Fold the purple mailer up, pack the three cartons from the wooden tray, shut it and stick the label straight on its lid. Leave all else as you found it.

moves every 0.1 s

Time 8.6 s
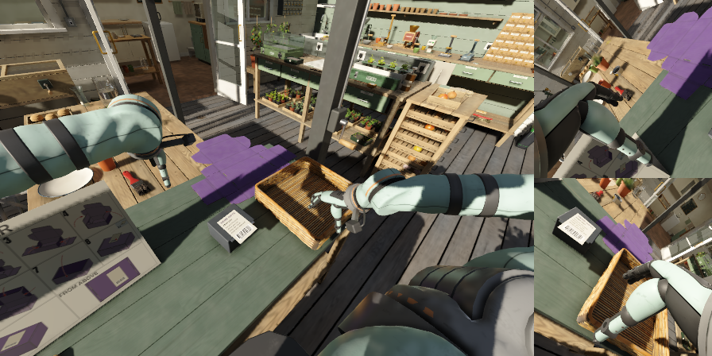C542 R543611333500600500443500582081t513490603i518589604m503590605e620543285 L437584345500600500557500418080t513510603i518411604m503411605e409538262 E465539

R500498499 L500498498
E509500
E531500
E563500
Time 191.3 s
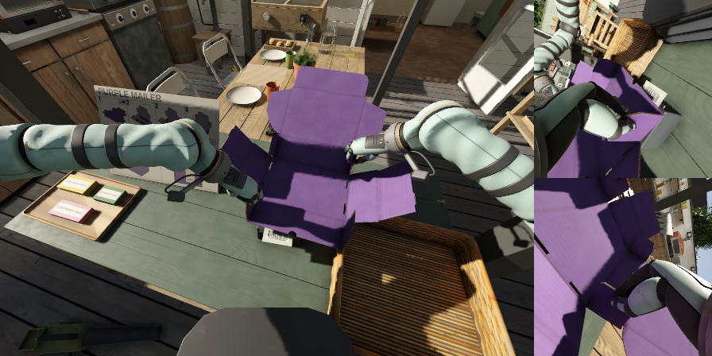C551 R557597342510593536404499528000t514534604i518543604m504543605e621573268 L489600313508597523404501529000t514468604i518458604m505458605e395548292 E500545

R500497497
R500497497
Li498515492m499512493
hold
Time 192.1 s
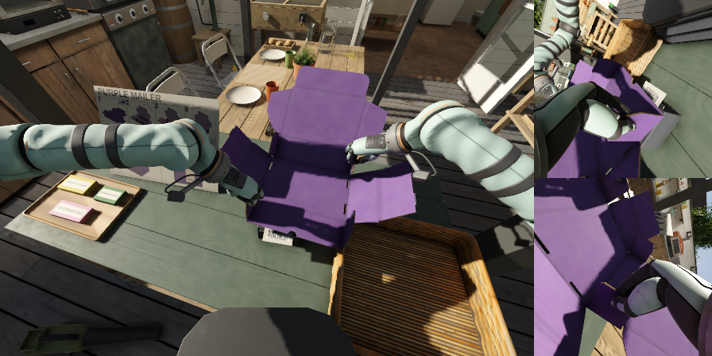C551 R557597341510593536404499528000t514534604i518543604m504543605e621572268 L489600313507597523404501529000t513468604i519458604m502458605e394548291 E500545

L497498498501499500500 B487524490
B483532486
B480539483
B476546480
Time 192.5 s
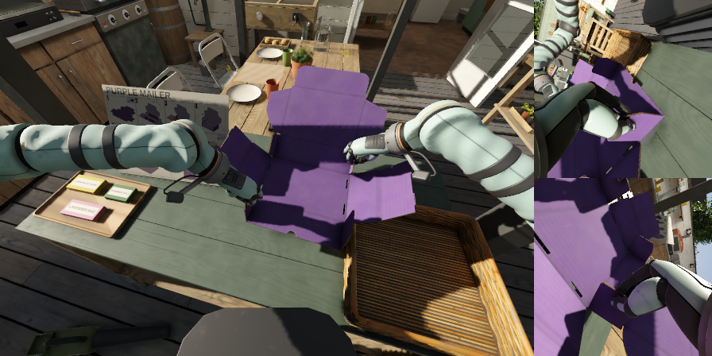C551 R557596341510593537404499528000t514534604i518543604m504543605e623572270 L488600313507597523404500528000t513468604i519459604m502458605e396547292 E500545

Rt499525487m501486491 B473551477
B471555475
B470558475
B470560474
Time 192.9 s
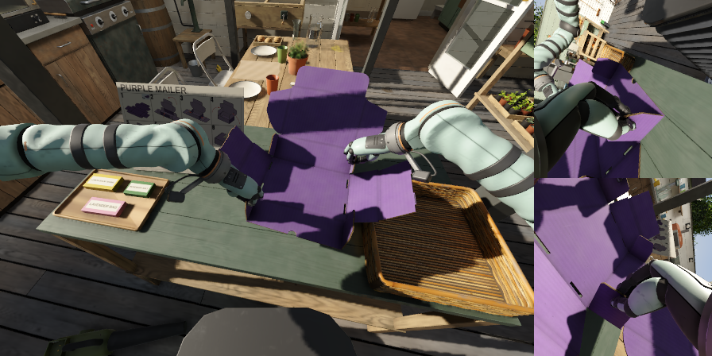C551 R557596342510593536404499528000t513534604i518543604m503543605e624572271 L489600313507597523404500528000t513468604i519459604m502458605e397547293 E500545

B469560473
B470559474
B471559471
B475559470
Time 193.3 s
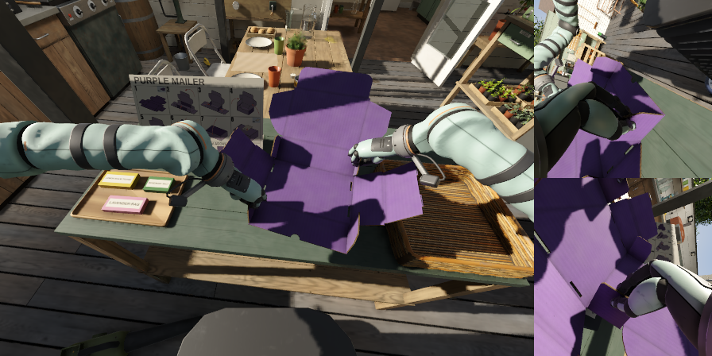C552 R561596336511593536404501528000t513534604i518543604m503543605e633571259 L494600308509597522404502528000t513468604i519459604m502458605e406546284 E500545

B475550479
B476540484
B481531487
B486525490
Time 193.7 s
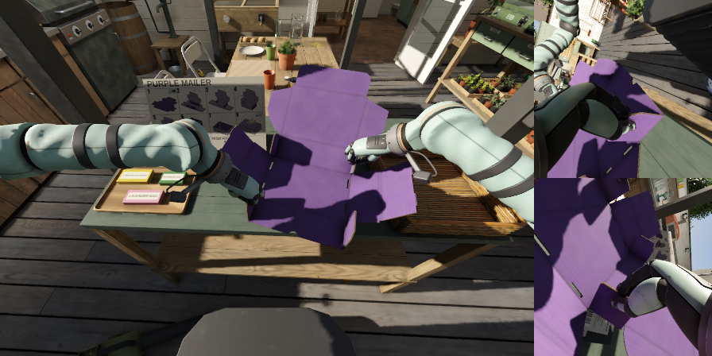C550 R557596343510592537404499528000t513534604i518543604m503543605e622573272 L489600315507597524404500528000t513468604i519458604m502458605e395548296 E500545

B491518493
Lm502512493 B496509496
hold
hold
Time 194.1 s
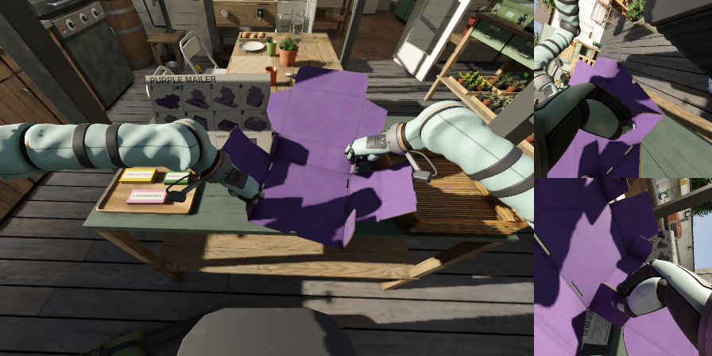C551 R558596342510593537404499528000t513534604i518543604m503543605e622572267 L490600313507597523404501528000t514468604i519458604m504458605e396547292 E500545

hold
hold
hold
hold
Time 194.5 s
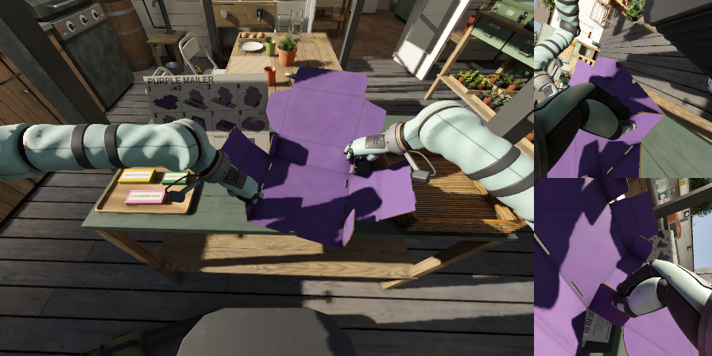C551 R557596342510593536404499528000t513534604i518543604m503543605e621573267 L489600313507597523404500528000t514468604i519458604m504458605e395547292 E500545

hold
hold
hold
hold
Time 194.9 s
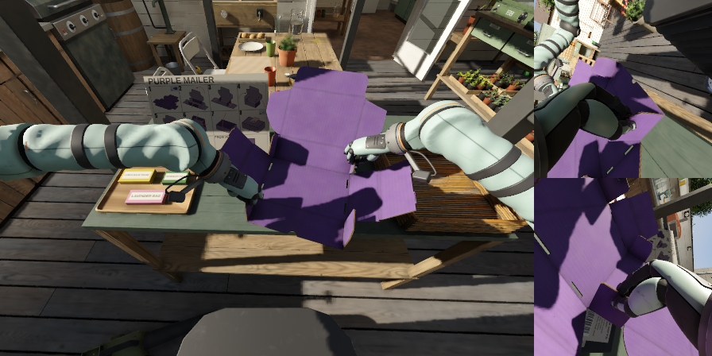C551 R557596342510593536404499528000t513534604i518543604m503543605e621572268 L489600313507597523404500528000t514468604i519458604m504458605e395547292 E500545

R482499502500497500500 L486499493500496500500
R464499504500493500500 L472500488500493500500i497514493m500513492
R457499505501491499500 L467501486500492500500
R458500505501491500500 L468501486500491500500
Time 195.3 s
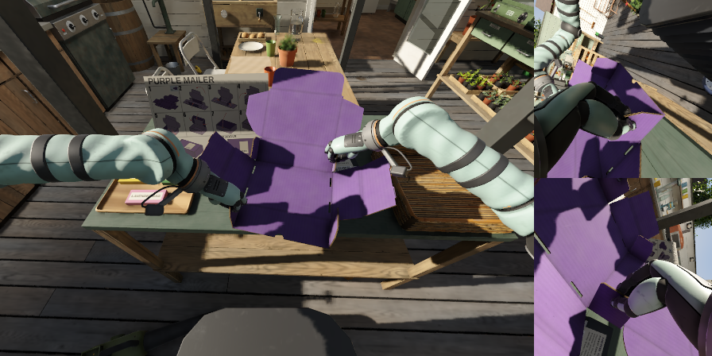C551 R545597343507593537402500520000t513534604i518543604m503543605e615575275 L480601309505597524402500520000t514468604i519458605m504458605e387546284 E500545

R459500505500492500500 L470500486500491500500
R460502505500492500500 L471502486500492500500
R462507505501492500500 L474508487500492500500
R466514505501492500500 L477514489500492501500
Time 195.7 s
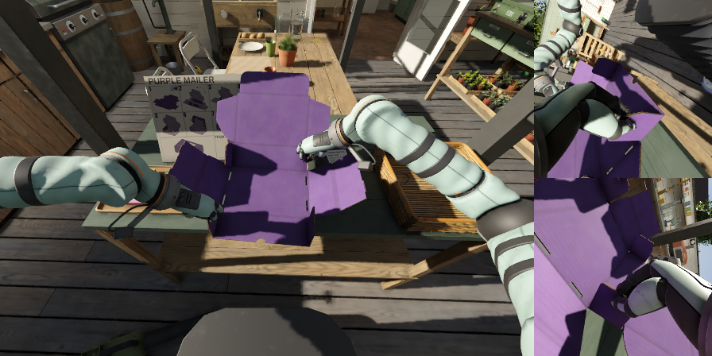C551 R526600347502593538400500506000t513534604i518543604m503543605e604577286 L466604303502597525400501505000t514468604i519458605m504458605e377544272 E500545

R475522504500494501500e477519507 L483522493499494501500
R484527503501497501500e482522500 L489527496499496500500
R490530503501498500500 L494530498500497500500
R494530502501498500500 L497530498
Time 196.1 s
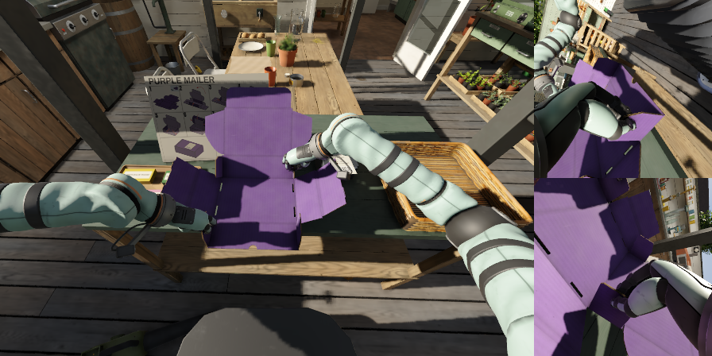C551 R519613349500593538400500500000t513534604i518543604m503543605e596585287 L461617302501597524400501499000t514468604i519458605m504458605e374549267 E500545

R497525501 L498525499500499501500
R498518501 L499518499
R499514501 L500515500
R500513501500500500500 L500514500
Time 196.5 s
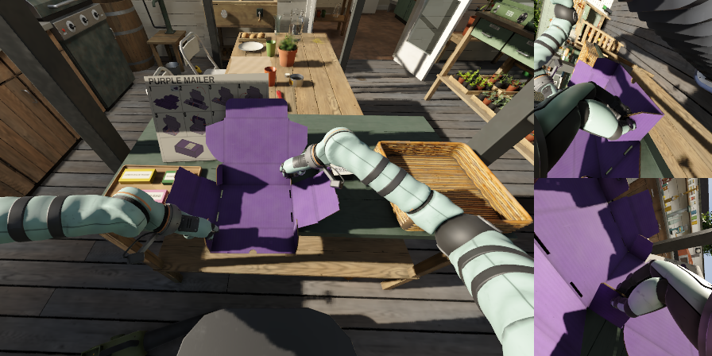C551 R518621349499593538400500500000t513534604i518543604m503543605e593590285 L461625302500597524400500499000t514468604i519458605m504458605e375555268 E500545

R500513500 L500513501
R501512500 L500511501
R501507500 L500506500501499500500
hold
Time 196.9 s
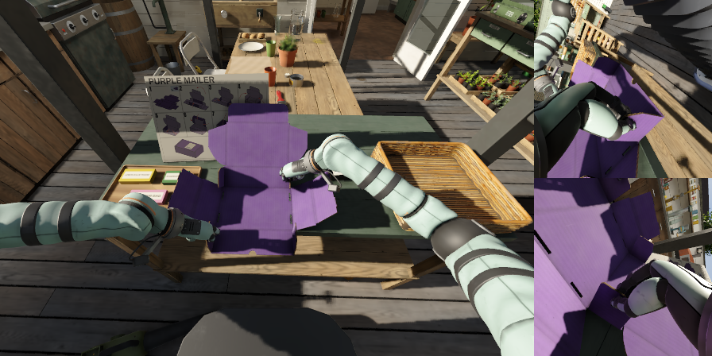C551 R518626350499593538400499499000t513534604i518543604m503543605e592593285 L461630303500597525400500498000t514468604i519459605m504458605e375559268 E500545

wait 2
Lt505472485m501513492
hold
R501499500
R501499501m501485490
hold
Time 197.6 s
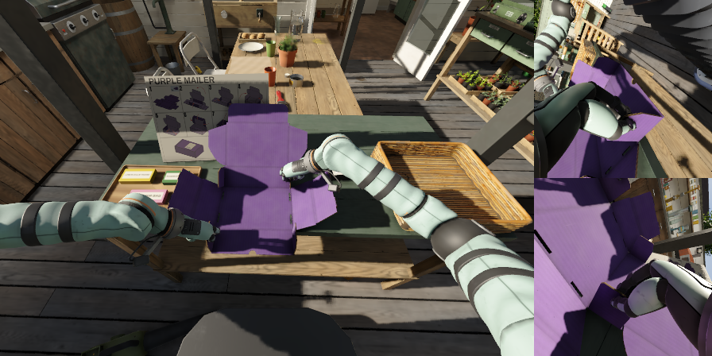C551 R518626350499593538400499500000t513534603i518543604m503543605e592593285 L461630303500597525400500498000t514468604i519459605m503458605e375559268 E500545

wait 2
Rt499513495i499493497m500492496
Rt499500500i500499500m500499500
Rt500499500i500501500m500501500
Rt500499500i500502500m501502500
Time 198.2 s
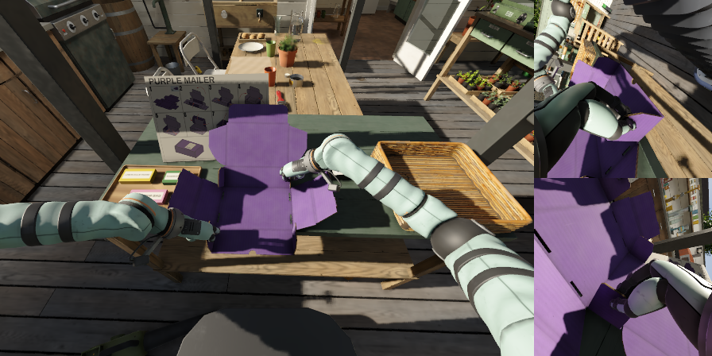C551 R518626351499593538400500500000t513531604i518544605m503544606e591592285 L461630303500597525400500499000t514468604i519459605m503458605e375559268 E500545

Rt500499499i500502499m500502499
Rt500498500i500503500m500503500
R500499499t500491500i500509501m500511500
Rt500486501i500515501m500512500
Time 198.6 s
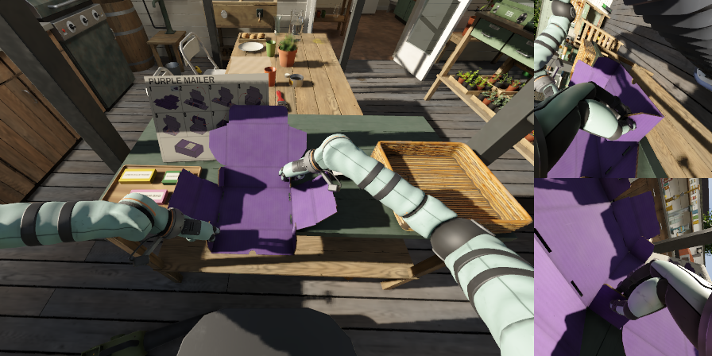C551 R518626351499593538400500500007t513529604i518548605m503548605e591593285 L461630303500597525400500499000t514468604i519459605m503458605e375559268 E500545

Rt500482501i500518501m500514500
Rt500481500i500519500m500515500
Rt500481500i500519500m500517501
Rt500481500i500519500m500521500
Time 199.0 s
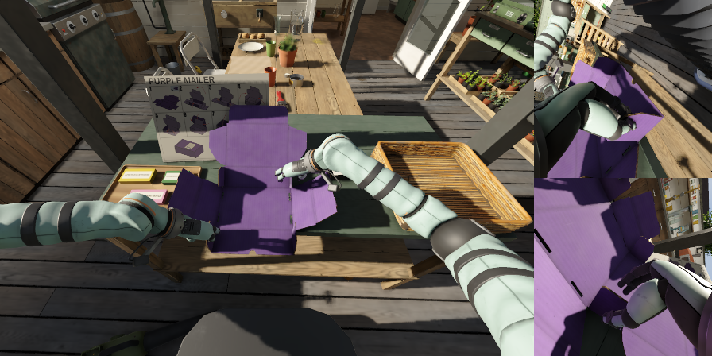C551 R518626351499593538400499500049t513507605i518571606m503567606e591593285 L461630303500597525400500499000t514468604i519459605m503458605e375559268 E500545

Rt500485499i500518499m500522500
Rt500488498m500517499
hold
hold
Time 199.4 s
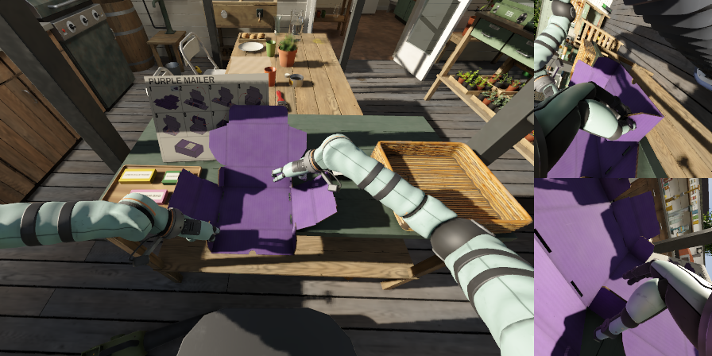C551 R518626351499593538400499500081t513491604i518589604m503589605e591593285 L461630303500597525400500499000t514468604i519459605m503458605e375559268 E500545

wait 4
Lm502514491
hold
hold
R500497499
R500488498
R500476495
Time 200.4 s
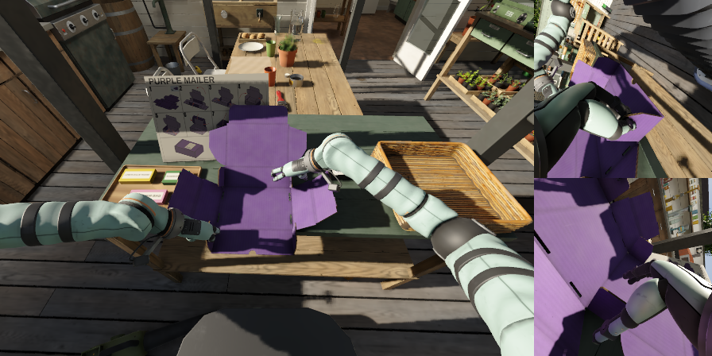C551 R518624350499592538400500500081t513489603i518589604m503590605e592592285 L461630303500597525400500499000t514468604i519459605m503458605e375559268 E500545

R499471492
R497472490498502501500
R494481489496506501500
R490492489493511502500
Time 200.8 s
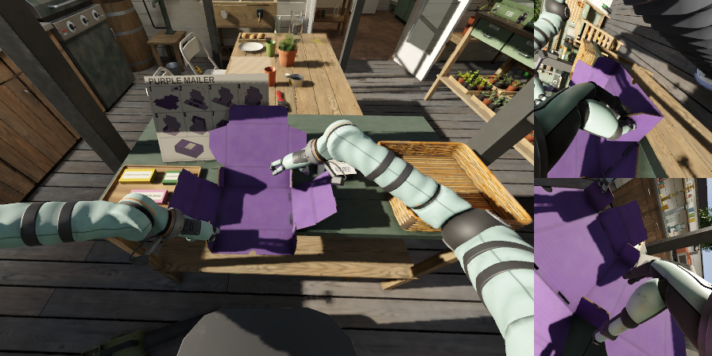C551 R517614347500593536400499502081t513489603i518589604m503590605e594587287 L461630303500597525400500499000t514468604i519459605m503458605e375559268 E500545

R488500489491514503500e492506501
R486504488491515503500e491509500
R486506488491516503500
R486506487491515503500
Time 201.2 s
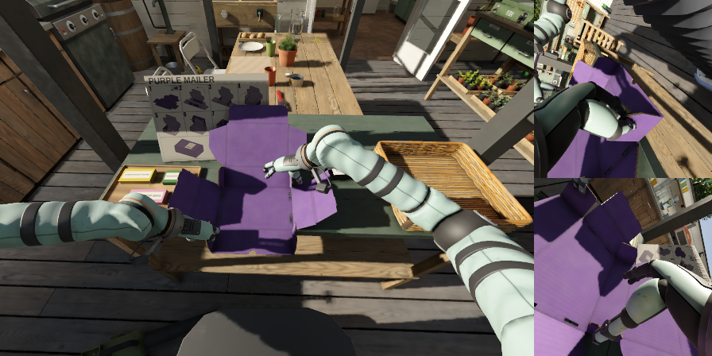C551 R510615341503597522404497527081t513489603i518589604m503590605e591589288 L461629303500597525400500499000t514468604i519459605m503458605e375559268 E500545

R487506487491515503500
R487506488491515503500
R487508489491515503500
R489509490491515503500
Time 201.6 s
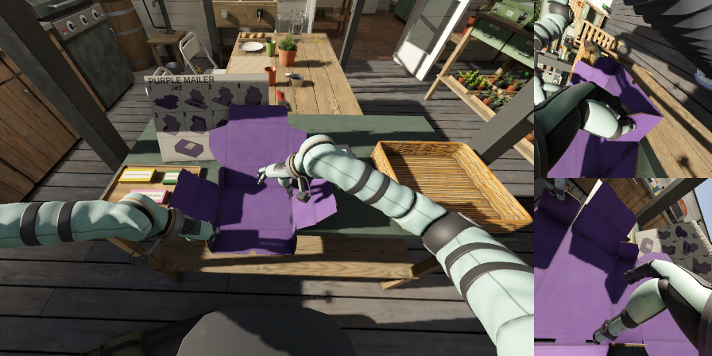C551 R504619335502600508412498548081t513489603i518589604m503590605e587592288 L461629303500597525400500499000t514468604i519459605m503458605e375559268 E500545

R490512492493512502500
R491516493496507501500
R493520495498503501500
R495522497
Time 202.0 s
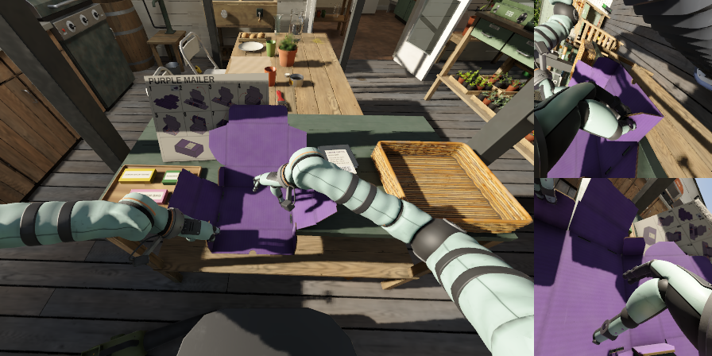C551 R500626333500600500419500559081t513489603i518589604m503590605e583597286 L461629303500597525400500499000t514468604i519459605m503458605e375559268 E500545

R497524498
R497524499 Lt505471484i497515492
R498522500
R499518499
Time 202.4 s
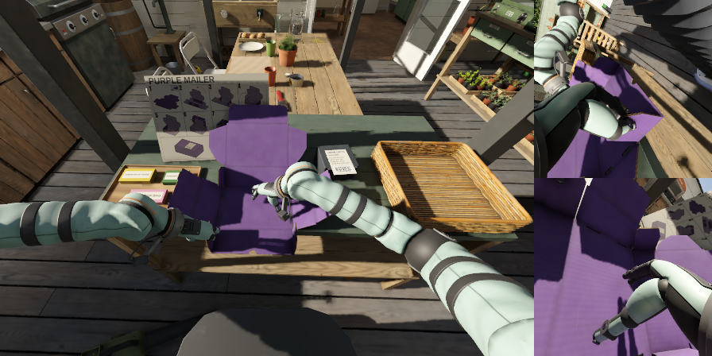C551 R499637332500600500419500559081t513489603i518589604m503590605e581601283 L461629303500597525400500499000t514468604i518459605m503458605e375559268 E500545

R499516499 Li498514493
R500515500
R501513499
R501512499
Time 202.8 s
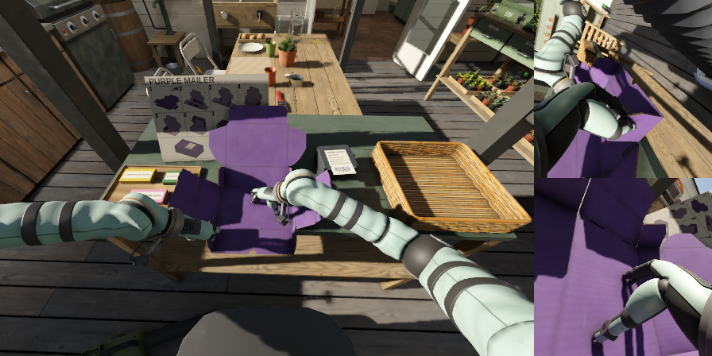C551 R498641333498600502419497559081t513489603i518589604m503589604e580603282 L461630304500597525400500499000t513468604i518459605m503458605e375559269 E500545

R501512500m501501502
hold
Rt500502501m501502503 L500500501
Ri500501500
Rm501503503
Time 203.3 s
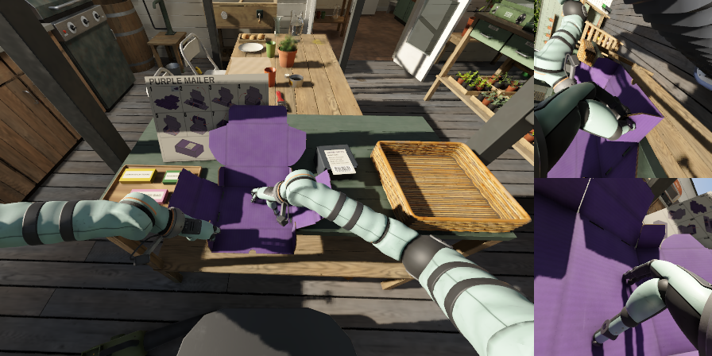C551 R498641334498600503419497559081t512488603i518589604m503588604e580603282 L461630304500597525400500499000t513468604i518459605m503458605e375559270 E500545

Rt501502501
R502512500497500497500 Le499505497
Rt501502501m501504502 Le497517490
Rt501502501 Le497528484
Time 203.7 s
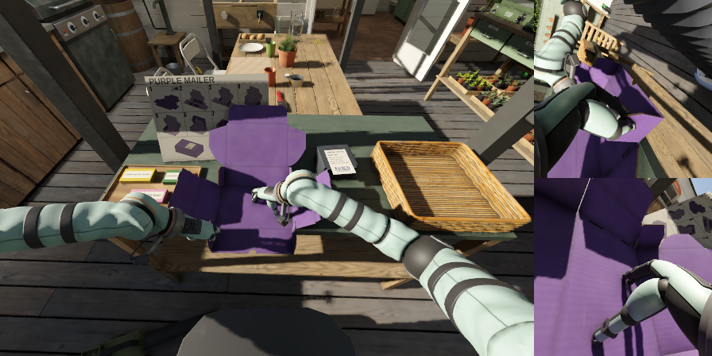C551 R498641333497600503419496559081t513489603i518588604m504589605e580603281 L461630304500597525400500499000t513468604i518459605m503458605e375562268 E500545

Le498534480
Le501537479
Le504539478
Rm500504501 Le508542477
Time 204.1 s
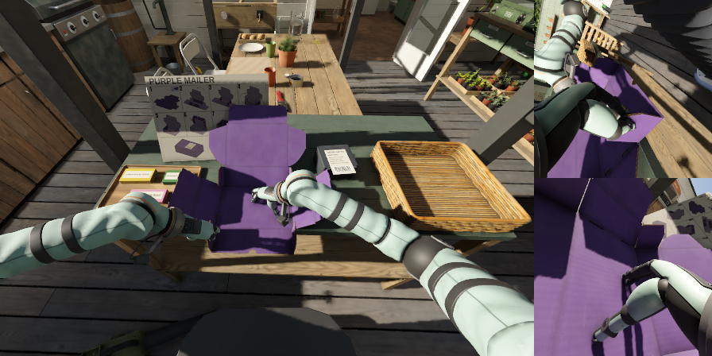C551 R498641334497600503419496559081t513490603i518588604m504589606e580604281 L461630304500597525400500499000t513468604i518459605m503458605e375577260 E500545

Rm500505501 Le513544476
Le518545476
Le518537480
hold
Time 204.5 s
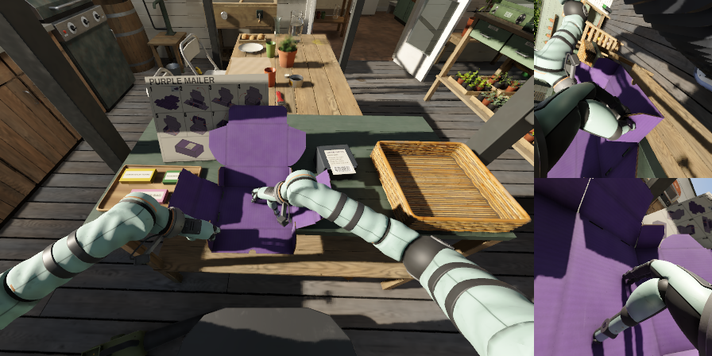C551 R498641334497600503419496559081t513490603i518588604m504589606e580604282 L461630304500597525400501499000t513468604i518459605m503458605e381595250 E500545

Lm502515490
hold
R500513500t500501500m500505500
hold
Rm500506500 L499498504499501500500
L499495508
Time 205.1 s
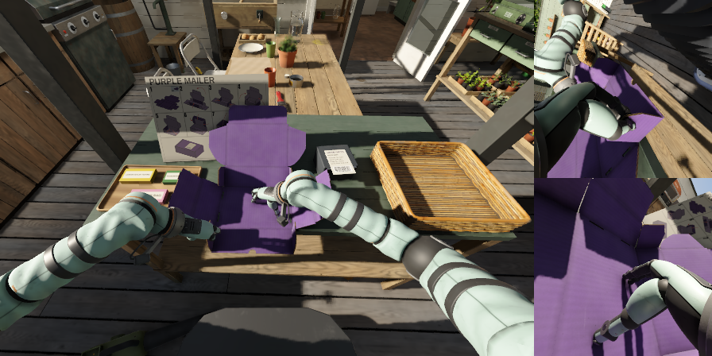C551 R498641334498600503419496559081t512489603i518588604m503589605e580604282 L461629304500597525400500499000t513468604i518458605m503458605e382596251 E500545

L499494510499501500500
L500494510498500500500
L500494512498500500500
L500493516498500500500e504499512
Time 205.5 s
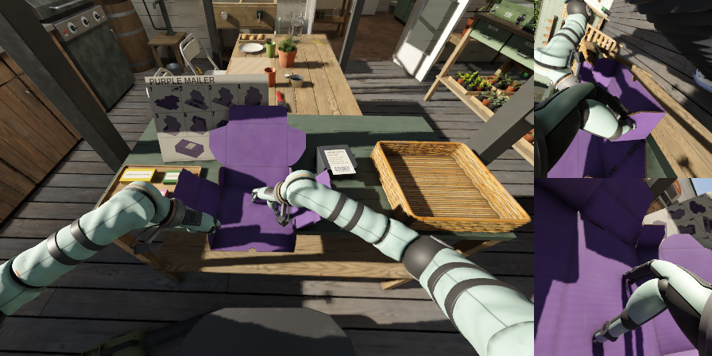C551 R498641334498600503419496559081t512489603i518588604m503589605e580604282 L461627308500598522400500500000t514468604i518458605m503458605e382594255 E500545

L500494519498500500500
Rt502502500 L500495522498499500500
L500497525498499500500
Rm502505501 L500500526497500500500
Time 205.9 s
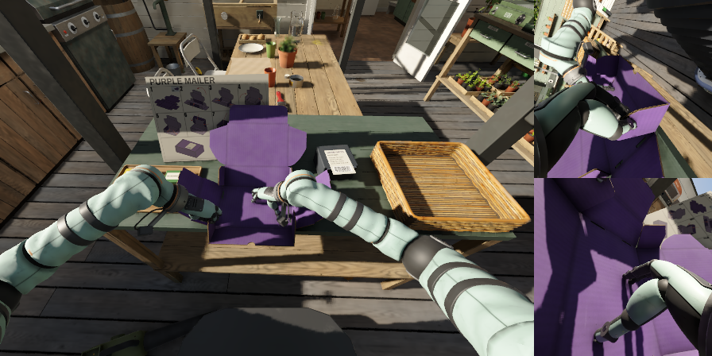C551 R498641334498600503420497559081t512490603i518588604m502590605e580604282 L461625316500598518400500500000t515468604i518459605m503458605e385593263 E500545

Rt502503501 L500504526497500500500
Rt502504501 L500508526498499500500
Rt502504501 L500511524498499500500
Rt502505501m502504500 L500514521498499500500
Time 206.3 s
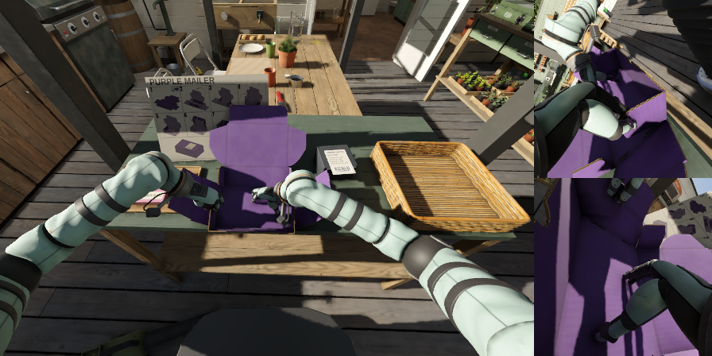C551 R498641334498600503420497559081t513491603i518588604m503591605e580604282 L461627325500599513400500500000t515468604i518459605m503458605e389592270 E500545

L500515518498500500500
Rt502504501 L500514514498500500500
Rm502503501 L499512510
Rm502503501 L499509506
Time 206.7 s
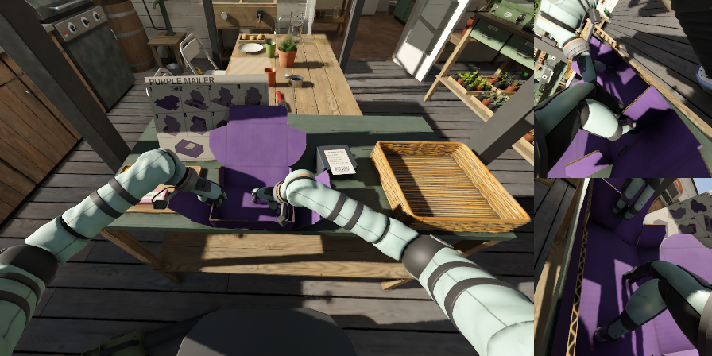C551 R498641334498600502419497559081t513490603i518588604m503591605e580603282 L461631330500599510400500501000t515468604i518458605m503458605e393593273 E500545

Rm502503501 L500506503t503472484
hold
Rm502503501
hold
Rm502502501
Lt503472485m501516488
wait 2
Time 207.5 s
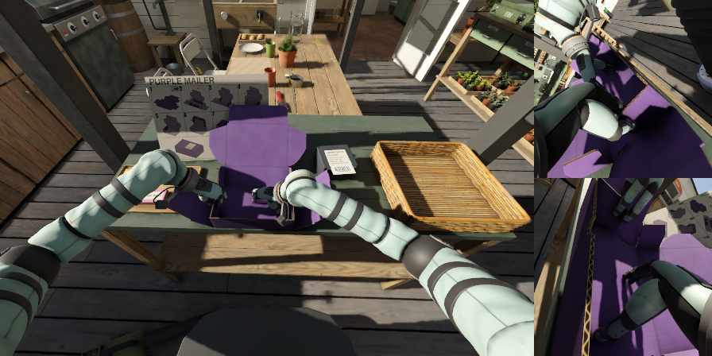C551 R498641334498600502420497559081t513490603i518588604m504590605e580603282 L461632331500599510400500501000t514468603i518459605m504458605e393594273 E500545

Lm501515490
hold
Rm502501502
Lm501516489
Rt501505501
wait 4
Rt500504501 Lt501485494i499507497m500508495
Rm501500501 Lt501500500i500501500m500501500
Lt500501500i500499500m500499500
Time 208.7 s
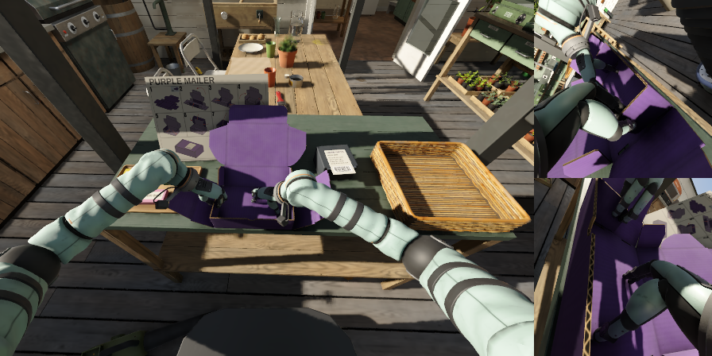C551 R498641334498600503420497559081t513490603i518588604m504590605e580604282 L461632331500599511400500500000t514468604i519458605m503457605e393594273 E500545

Rt500505501 L499503501t500501500i500498500m500498500
Lt500501500i500498500m500498500
L499501501t500502500i500497500m500497500
Lt499509500i500489500m501489500
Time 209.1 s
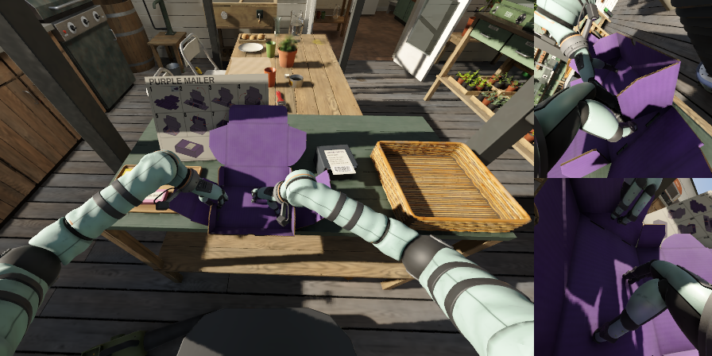C551 R498641333498600502420497559081t513490603i518588604m503590605e580603282 L461633330500599511400500500003t514471604i519456605m504455606e393594272 E500545

Lt499513500i500484500m500486499
Lt499510500i499486500
Rm502500502 Lt499505500m500492500
hold
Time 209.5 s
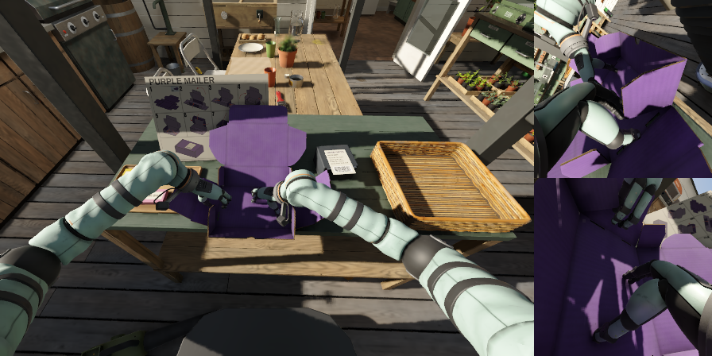C551 R498641333498600502420497559081t513490603i518588604m503590605e580603282 L461633330500599511400500500027t513482604i518441605m504442605e393594272 E500545

hold
Rm502499502
hold
Rm501499502
Rt499505501
L499494505
L499484513
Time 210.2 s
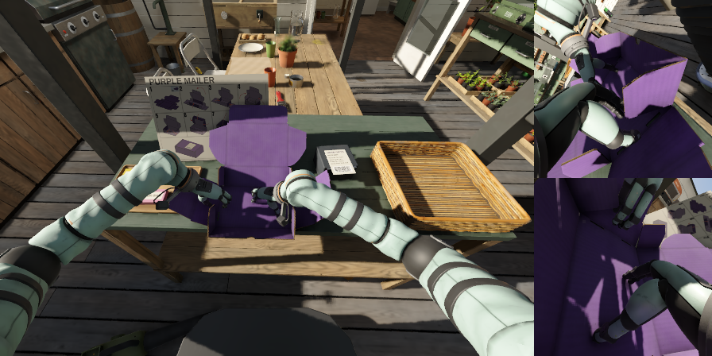C551 R498641333498600503420497559081t513490603i518588604m503590605e580603282 L461632331500599511400500500030t513482604i518440605m504439605e393593273 E500545

L500480519502500500500
L500483522506500500500
L499487523509500500500
L498491525512500499500
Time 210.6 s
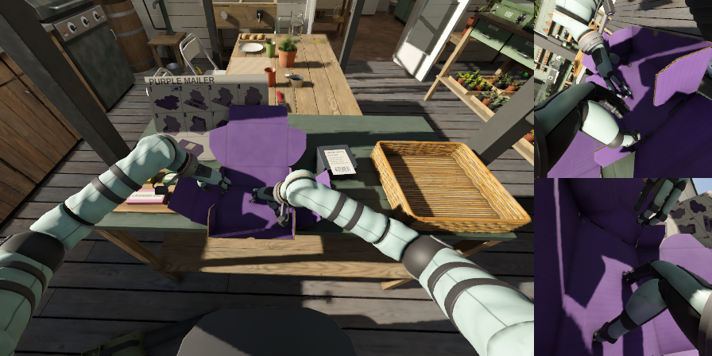C551 R498641333498600503420497559081t513490603i518588604m503590605e580603282 L461624340500598519400500500030t513482604i518440605m504439605e395590278 E500545

L498493526514500499500e507508500
L498494526515500500500
Rm502499502 L498496520512499500500
L499498510
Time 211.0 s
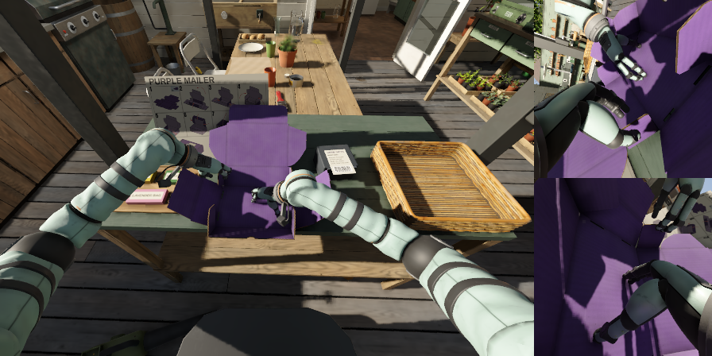C551 R498641333498600503420497559081t513490603i518588604m503590605e580603282 L460621351500593538400500500030t513482604i518440605m504439605e398593278 E500545

L499499503501500500500
hold
L500500500
hold
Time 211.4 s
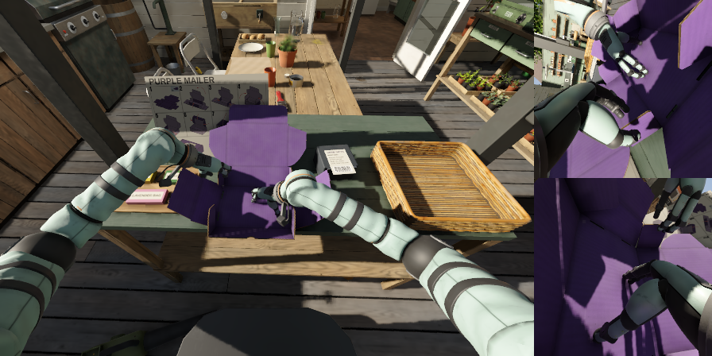C551 R498641333498600503420497559081t513490603i518588604m504590605e580603282 L460621351500592539400500500030t513482604i518440605m504439605e398593278 E500545

Rt499505501m501498503
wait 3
Rm502498502
Rt499505501
Rm502498501
hold
hold
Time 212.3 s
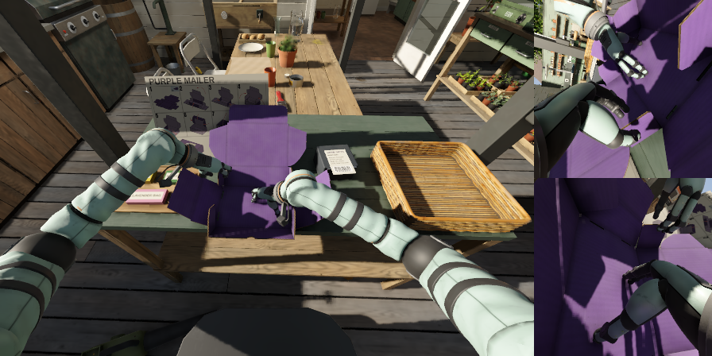C551 R498641333498600503420497559081t513490603i518588604m504590605e580604281 L461621351500592539400500500030t513482604i518440605m504439605e398593278 E500545

L499500501
hold
hold
hold
hold
Rt498505501
Rm501498502
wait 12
L500508510m499501500
L499514517500501500500t500496500i500504500m499505500
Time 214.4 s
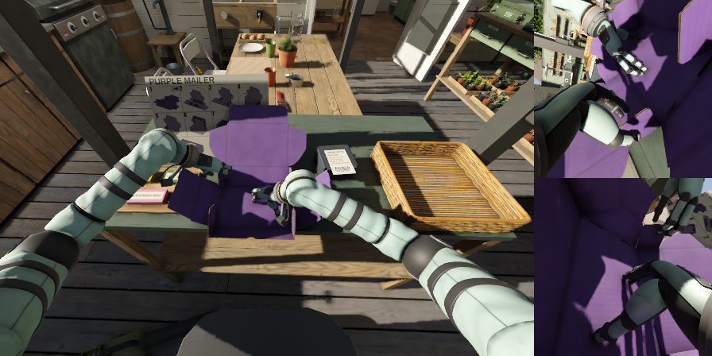C551 R498641333498600503420497559081t513490603i518588604m503590605e580603282 L461624354501592538400501500030t513482604i518440605m503440605e399593279 E500545

L500510512
Rt499505501 L500503505i500504500m500505500
Rm502499503 Lt500497500i500504500m500505500
L499500500t500497500i500504500m500505500
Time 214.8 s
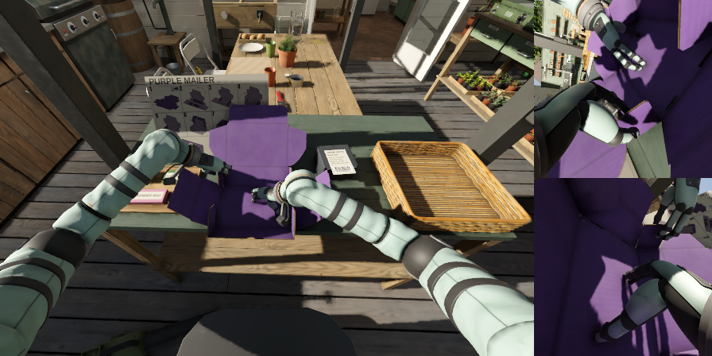C551 R498641333498600503420497559081t513490603i518588604m503590605e580603282 L460625356501592539400500501020t513478604i518445605m503446605e401594280 E500545

Li500504500m500505500
Lt500497500i500504500m500505500
Lt500497500i500504500m500505500
Lt500497500i500504500m500505500
